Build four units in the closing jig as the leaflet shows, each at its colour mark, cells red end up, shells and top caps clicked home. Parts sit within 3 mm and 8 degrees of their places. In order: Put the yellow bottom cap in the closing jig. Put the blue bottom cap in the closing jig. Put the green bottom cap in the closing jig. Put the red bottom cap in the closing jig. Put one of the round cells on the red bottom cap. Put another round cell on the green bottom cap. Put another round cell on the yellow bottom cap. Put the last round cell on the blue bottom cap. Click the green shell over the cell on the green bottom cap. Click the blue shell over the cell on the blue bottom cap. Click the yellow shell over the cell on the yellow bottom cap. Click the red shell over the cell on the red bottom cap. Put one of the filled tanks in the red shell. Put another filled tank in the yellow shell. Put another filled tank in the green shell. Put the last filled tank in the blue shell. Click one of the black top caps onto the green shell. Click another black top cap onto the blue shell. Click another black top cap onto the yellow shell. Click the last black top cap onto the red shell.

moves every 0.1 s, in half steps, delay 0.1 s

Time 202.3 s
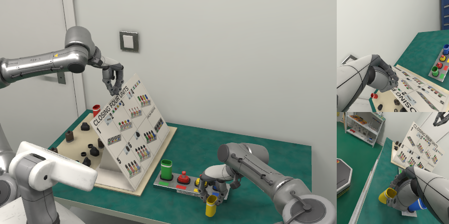C530 R534717489500600500420500560021t515531634i526568636m507568635r489543566e572649393 L451655554500600500433500426000t518454634i525442635m507446635r489456565e351632516

R496464521500536500500t503529490i497485495m499486494r500501497
R494470524500536500500t503531488i497485494r500501497e478454507
R494476527503534499500t503530489m499486494r500501497e475452512
R493480529503534499500t503530488
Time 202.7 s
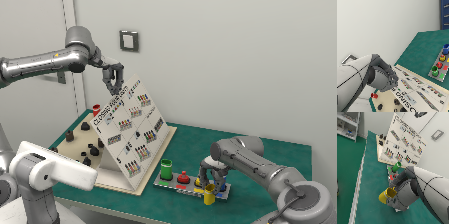C530 R533710494500600500439500579020t515531634i525568635m507568635r489545562e568639392 L451655554500600500433500426000t518454634i525442635m507446635r489456565e351632516

R493484529503534499500t503530489r500501499
R492488531501536498500t503530489i498484495r500501499
R491492532501536498500t503529489
R492494535503536499500t503530489e446446539
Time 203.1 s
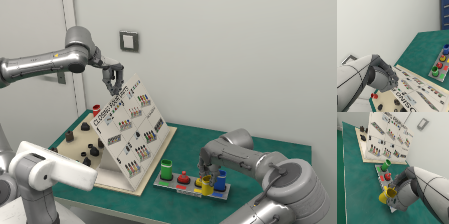C530 R532707501500600500462500593020t515532634i525568635m506568635r489546560e561629396 L451655554500600500433500426000t518454634i525442635m507446635r489456565e351632516

R493496533503534499500t502530488i498484494e438446543
R493496533501534498500t502530488e439454546
R494498534501536498500t502530488e456476543
R495500537503536499500t502530489e474498540
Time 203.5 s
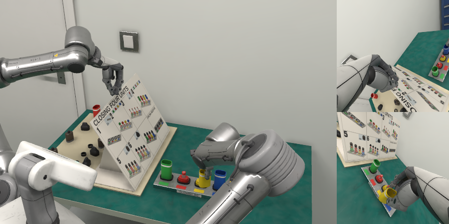C530 R530706510500600500488500599020t515532634i526568635m506568635r489546560e549617405 L451655554500600500433500426000t518454634i525442635m507446635r489456565e351632516

R495502540503536499500t502529489e483510541
R496502543503536499500t502529489e479512546
R495502544503534499500t502530489
R496502543501528498500t502530489
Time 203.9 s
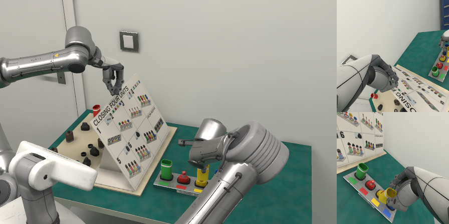C530 R529707519500600501515499599020t515531634i526568635m506568635r489546560e544617413 L451655554500600500433500426000t518454634i525442635m507446635r489456565e351632516

R497502534501522498500t502530489
R499500521501514498500t502530489
R499500509501506498500t502530489
Rt502530489
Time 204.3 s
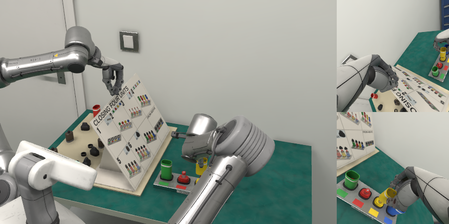C530 R529708526501600501529499596020t515531634i526568635m506568635r489546560e539619421 L451655554500600500433500426000t518454634i525442635m507446635r489456565e351632516

R501498498503502499500t502530489
Rt502530489
R501498498500500500500t502530489
Rt502530489
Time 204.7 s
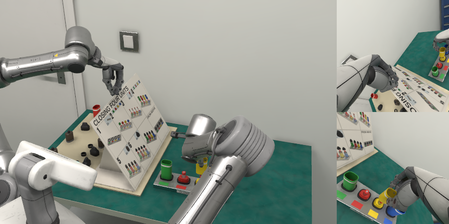C530 R529708527501600502530498595020t515531634i526568635m506568635r489546560e539619421 L451655554500600500433500426000t518454634i525442635m507446635r489456565e351632516

R499498497t502530489
R501500496t502530489
R503506495496504502500t502530489
R504510493492508505500t502530489
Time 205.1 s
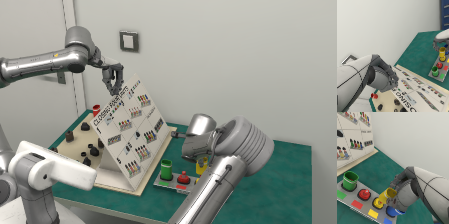C530 R529708526501600501530498595020t515531634i526568635m506568635r489546560e539619422 L451655554500600500433500426000t518454634i525442635m507446635r489456565e351632516

R501510496495506504500t502530489
R499508497t502530489
R502514497t502530489
R501522496t502530489
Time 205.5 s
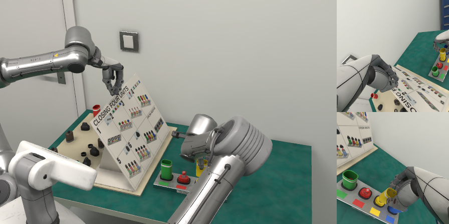C530 R529710526499600498533502594020t515531634i526568635m506568635r489546560e538620423 L451655554500600500433500426000t518454634i525442635m507446635r489456565e351632516

R499526497t502530489e500514514
R499526497t502530489
R499520497t502530489
R501516496t502530489
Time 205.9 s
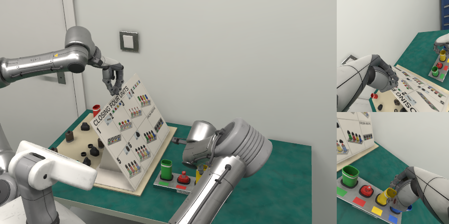C530 R529716526499600498533502594020t515531634i526568635m506568635r489546560e539623425 L451655554500600500433500426000t518454634i525442635m507446635r489456565e351632516

R501516496t502530489
R499518497t502530489
R499520497t502530489
R501524496t502530489
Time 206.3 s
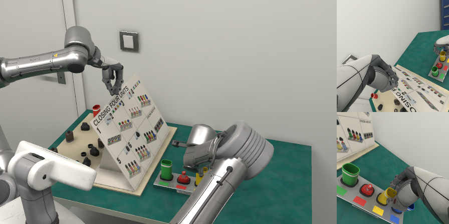C530 R529718526499600499533501594020t515531634i526568635m506568635r489546560e540625426 L451654554500600500433500426000t518454634i525442635m507446635r489456565e351631516

R502526497t502530489
Rt503530489
R501524496t503530489
Rt503530489
R501514496t503530489
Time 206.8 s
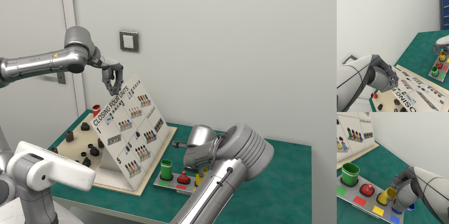C530 R529719526499600499533501594020t515532634i526568635m506568635r489546560e541626426 L451655554500600500433500426000t518454634i525442635m507446635r489456565e351631516

R501502496t503530489
R499498497t503530489e491494503
R499494497t503530489e491494503
R499492494t503530489
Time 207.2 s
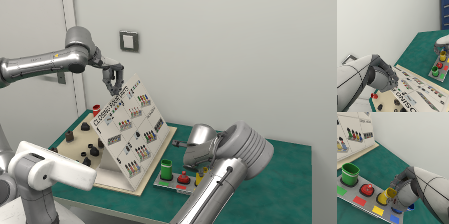C530 R529718526499600498533502594020t515531634i526568635m506568635r489546560e540624426 L451655554500600500433500426000t518454634i525442635m507446635r489456565e351632516

Rt503530489
Rt503530489
Rt503530489
Rt503530489
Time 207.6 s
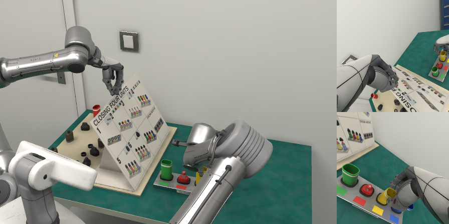C530 R529718526499600498533502594020t515531634i526568635m506568635r489546560e539624425 L451655554500600500433500426000t518454634i525442635m507446635r489456565e351632516

Rt503530489
Rt502523492i498488496m500489495 L498498499500498500500t500497499
R499502497t501508498i499496499m500496499 L489500517500492500500t499503500i500496500m500495500r500500502
R499504497t500499500i500501500m499500500 L479504539498486499500t497516501i501487501m500484501r500501504
R499504497m500501500 L471510560498478496500t496524500i502479501m500481500r500501506
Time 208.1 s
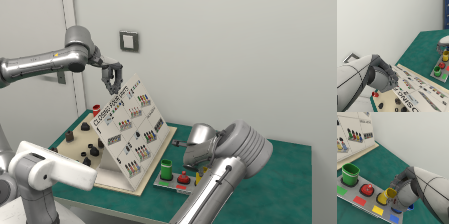C530 R529718526499600499533502594022t515530634i526568635m507568635r489546560e539624425 L450655557500600499436500423000t518455634i525440635m507444635r489456566e351632516

Ri500501500 L465512573499470494500i500482500m500480500
Rt500500499i500501500m500501500 L462514573498466496500
R502496497t500498500i500503500m500503500 L464516570498466496500t499504500e505502503
R508478491t499494500i500507500m500508500r500499503 L467518565501466496500
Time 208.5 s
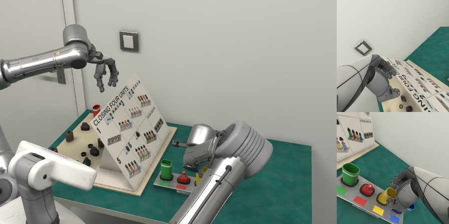C530 R529718526499600498533502594025t515529634i526570635m506570635r489546560e540624426 L442658573504600497455499411040t514477634i526420635m507421635r489457571e350635517

R514454483500502500500t499493501i500508500m500509500r500498506 L468518560502464494500
R527436470500504500500t499496500i499505500m500505500r500498508 L468520556501464496500
R539426458500504500500r500498507e504460450 L470522554501464496500
R549422451500508500500r500499505e505458444 L475522553502464494500
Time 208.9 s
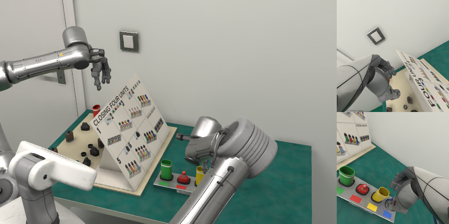C530 R534708522499600499535502594039t514523634i526578635m506579635r489544567e540619420 L435663587509600497480499402042t514478634i526420635m507420635r489457571e350636518

R551422447498512499500e508462441 L476524551503466495500
R550422444498514499500e507468438 L475526550502466497500
R547424442498514499500e505470437 L476526549502464494500
R546424440499514497500r500500501e505472437 L477528547502464494500
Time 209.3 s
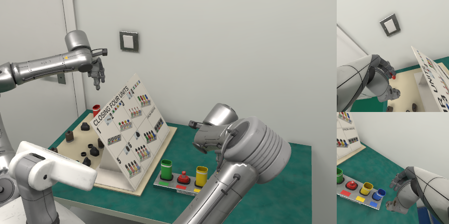C530 R545691511499600499543501590039t514523634i525578635m506578635r489543571e542610405 L430669599513599500506499400042t514478634i526420635m507420635r489457571e353637520

R546426437501516498500e503476437 L478528545503464495500
R545428434500516500500e501480436 L479530546505466496500
R544428433498516499500e502482439 L481530545503466495500
R542426432498516499500e502484439 L482532543503466495500
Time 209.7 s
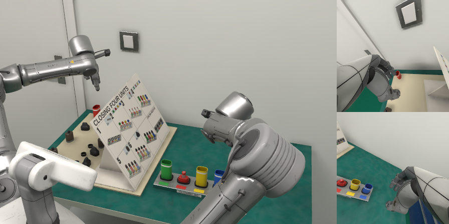C530 R554675497499600500553500585039t514523634i525578635m506578635r489543572e542604389 L425676610516598505532500405042t514478634i526420635m507420635r489457571e357638523

R541428429498516499500e499486440 L483532544505464496500
R541428429498516499500e500494441 L483534544505464496500
R542426432498514499500e515508443 L483534544505466496500
R542424432498512499500e518512447 L484536547505466496500
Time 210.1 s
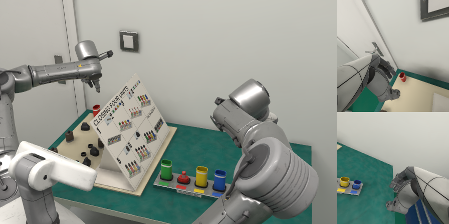C530 R563660482499600500563500578039t514523634i525578635m506578635r489543572e543601374 L421684621518598512556500417042t514478634i526420635m507420635r489457571e363639527

R544424436498510499500e506506454 L486538548505464496500
R541426441e500502464 L486542548505464496500
R537430447e499502473 L486544548506466499500
R530444457e501502484 L484546550506466499500
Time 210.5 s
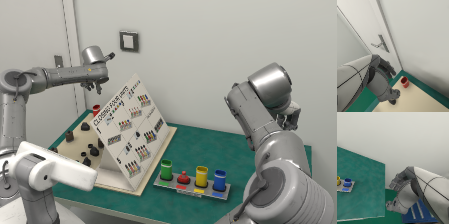C530 R572644469500600501567500574039t514523634i525578635m506578635r489543572e545603362 L418693633517597519576499435042t514478634i526420635m507420635r489457571e374642532

R521460471e500500493 L486550551507466497500
R513478484 L487556549507466497500
L490560541506470499500
L494554524506478499500
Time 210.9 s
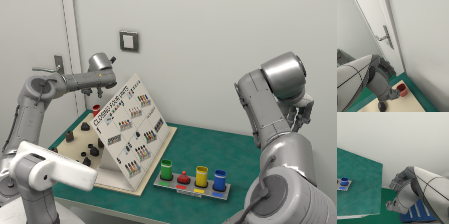C530 R576637464500600500567500574039t514523634i525578635m506578635r489543572e544603358 L414705644513596526590499456042t514478634i526420635m507420635r489457571e389651538

R501498496 L498542506504484501500
L499522497
L501506496502498501500
L501500496
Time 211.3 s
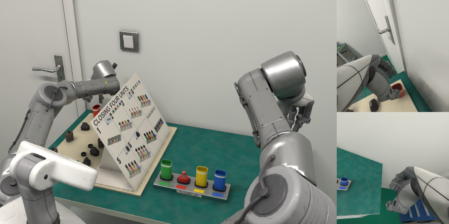C530 R576637464500600500567500574039t514523634i525578635m506578635r489543572e544603358 L414713647511595529594500465042t514478634i526420635m507420635r489457571e396658540

hold
hold
hold
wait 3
L499494494
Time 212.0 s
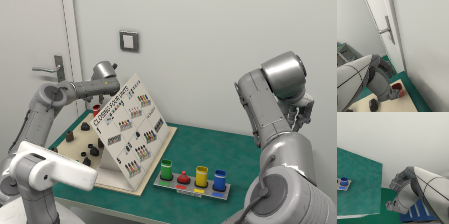C530 R576637464500600500567500574039t514523634i525578635m506578635r489543572e544603358 L414714647510595529594500465042t514478634i526420635m507420635r489457571e396659540

hold
L499496497
hold
hold
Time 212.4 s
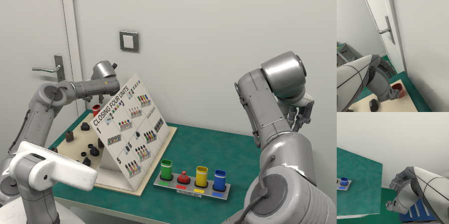C530 R576637464500600500567500574039t514523634i525578635m506578635r489543572e544603358 L414713647511595529594500465042t514478634i526420635m507420635r489457571e396658540

Le514498500
Le521488497
Le527484496
Le528488497
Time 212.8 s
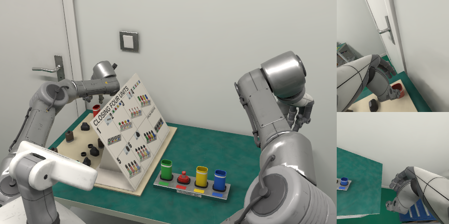C530 R576637464500600500567500574039t514523634i525578635m506578635r489543572e544603358 L414713647511595529594500465042t514478634i526420635m507420635r489457571e398657540

Le527490496
hold
hold
hold
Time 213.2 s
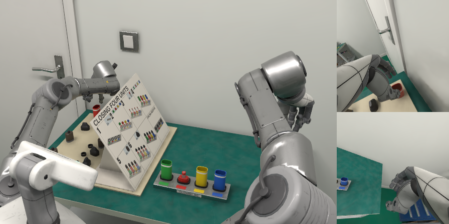C530 R576637464500600500567500574039t514523634i525578635m506578635r489543572e544603358 L414713647511595529594500465042t514478634i526420635m507420635r489457571e401653539

L501512491502488501500
L503526488502478501500e530542510
L504534491500484500500e520548510
L501534496e506540509
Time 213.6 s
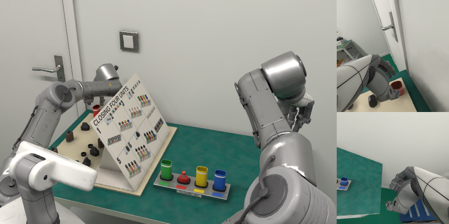C530 R576637464500600500567500574039t514523634i525578635m506578635r489543572e544603358 L414717646507595530597501474042t514478634i526420635m507420635r489457571e403656540

L498526496
L498518496
L499508494
hold
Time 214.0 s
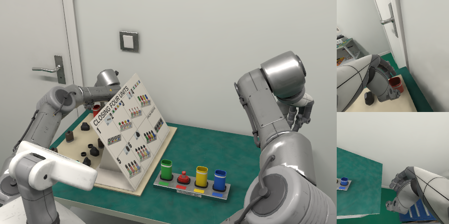C530 R576637464500600500567500574039t514523634i525578635m506578635r489543572e544603358 L414723646507595530597500475042t514478634i526420635m507420635r489457571e403661541

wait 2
L499498497t501496500i500502500m500501500
L501498498t501493500i500505500m500505500
Li500505500
Lt501495500i500505500m500505500
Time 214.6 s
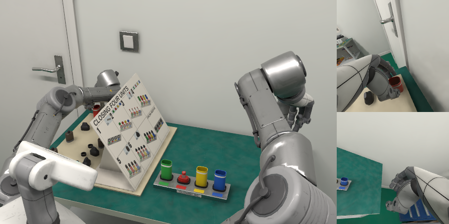C530 R576637464500600500567500574039t514523634i525578635m506578635r489543572e544603358 L414724646507595530597500475037t514475634i526422635m507422635r489457571e403662541

Lt501496500i500505500m500505500
Lt501496500i500505500m500505500
Lt501496500i500505500m500505500
Lt500501500i500505500m500499500
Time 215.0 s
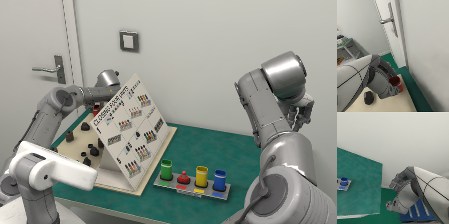C530 R576637464500600500567500574039t514523634i525578635m506578635r489543572e544603358 L414724646507595530597500475025t515469634i526429635m507428635r489457571e403662541

L501494496500502500500t501493498i500503499m500503499
L499472494500506500500t502481494i499507497m500508496r500500497
L499446494500512500500t503470489i498512496m499514495
L500422493500520500500t503469488i497515495m499515494r500500497
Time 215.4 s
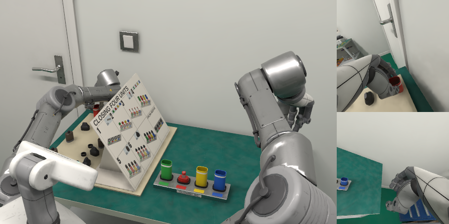C530 R576637465500600500567500574039t514523634i525578635m506578635r489543572e544603358 L414722646508595530596500473022t515468634i526431635m507429635r489457571e402660541

L502408489500526500500t503470488r500500497
L508400481500530500500t503471489r500500497e458440480
L516400472500532500500t503471489r500500497e454438475
L525404461501534498500t503471489r500500497e450444475
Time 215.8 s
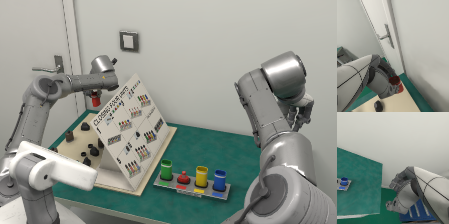C530 R576637464500600500567500574039t514523634i525578635m506578635r489543572e544603358 L415703644513595528590501456021t516467634i525430635m506430635r490457566e392648537

L529408455500534500500t503471489r500499497
L534414448500536500500t502471489r500499497
L538418446500536500500t502471489
L539422444500536500500t502471489r500499498
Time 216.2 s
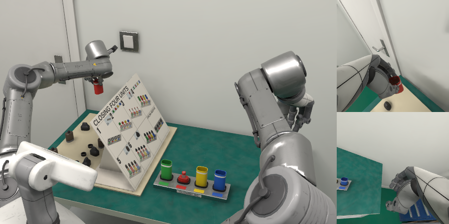C530 R576637464500600500567500574039t514523634i525578635m506578635r489543572e544603358 L422683635519595524575502434021t516467634i525430635m506430635r489456563e380637531

L541424441498536499500t502471489e472470477
L544426440498534499500t502471489r499499499
L545430441498534499500t502471489r499498499
L550434442500536500500t502471489
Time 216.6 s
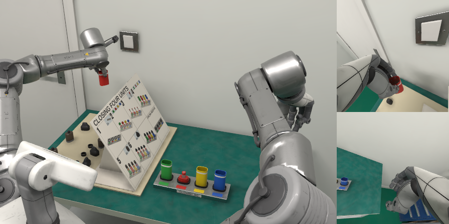C530 R576637464500600500567500574039t514523634i525578635m506578635r489543572e544603358 L431667623525595519555502417021t516467634i525430635m506430635r489455561e371630525

L555436441500536500500t502471489
L562440438498536499500t502471489e506478487
L567448437498536499500t501471489e512476489
L573464435500534500500t501472489
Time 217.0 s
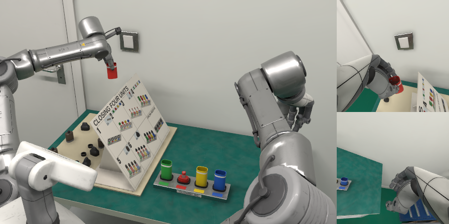C530 R576637464500600500567500574039t514523634i525578635m506578635r489543572e544603358 L443653610529595511531502405021t516467634i525430635m506430635r489453560e369627522

L576482435500532500500t501472489
L576506435498526499500t501472489
L572524433498518499500t501471489e516492501
L569536430500512500500t501472489e519492500
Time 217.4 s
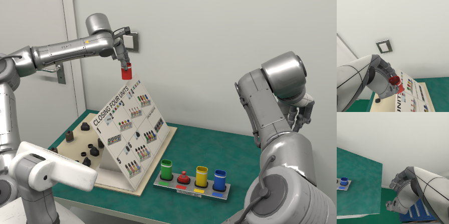C530 R576637464500600500567500574039t514523634i525578635m506578635r489543572e544603358 L460650596530595505508502400021t516467634i525430635m506430635r489453560e371624521

L566542428500510500500t501472489e521496504
L562546430498510499500t501472489e520500506
L558550433498510499500t501472489e522500507
L556554432498512499500t500472489e523502508
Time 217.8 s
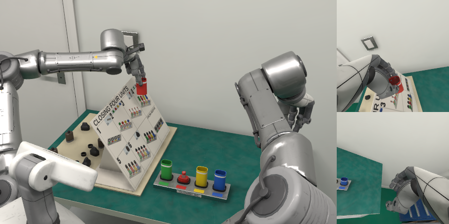C530 R576637464500600500567500574039t514523634i525578635m506578635r489543572e544603358 L474659580530595502499503400021t516467634i525430635m506430635r489453560e374623521

L554554432498514499500t500472489e527502510
L555554431498514499500t500472489e530502510
L555556431500516500500t500472489e536504511
L552558431500516500500t500472489e537506512
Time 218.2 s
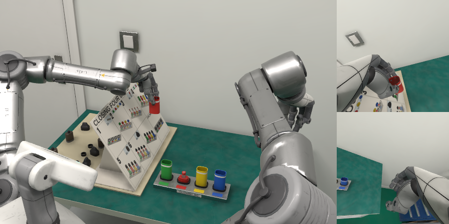C530 R576637464500600500567500574039t514523634i525578635m506578635r489543572e544603358 L487671566531595499490502401021t516467634i525430635m506430635r489453560e379623523

L552558431498514499500t500472489e542506513
L551558433498514499500t500472489e547510512
L551560433498514499500t500472489e552512512
L551562433498512499500t500472489e558512514
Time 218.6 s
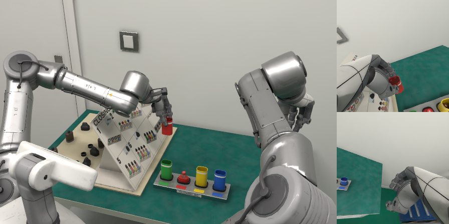C530 R576637464500600500567500574039t514523634i525578635m506578635r489543572e544603358 L499685551530595496479502402021t516467634i525430635m506430635r489453560e388624525

L548560433500508500500t499472489e563514513
L545560438501506498500t499472489i499515495e562518511
L537556447499504497500t499472489
L523546465498504499500t499472489
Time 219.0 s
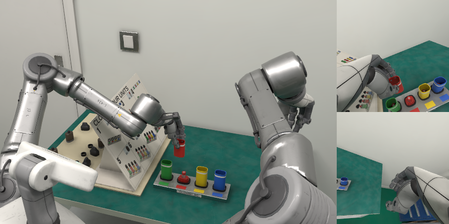C530 R576637464500600500567500574039t514523634i525578635m506578635r489543572e544603358 L509698536530595494472502404021t516467634i525430635m506430635r489453560e401627527

L510538480t499472489
L503522492t499472489
L499510497t499472489
Lt499472489
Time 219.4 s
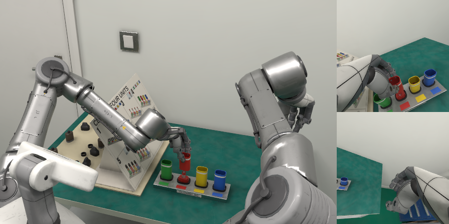C530 R576637464500600500567500574039t514523634i525578635m506578635r489543572e544603358 L513707531530595493471502404020t516467634i526431635m506430635r489453560e407631529

L498500499t499472489
Lt499472489
Lt499472489
Lt499472489
L498498499t499472489
Lt499472489
Lt499472489
L497500501t499472489
Lt499472489i497515495
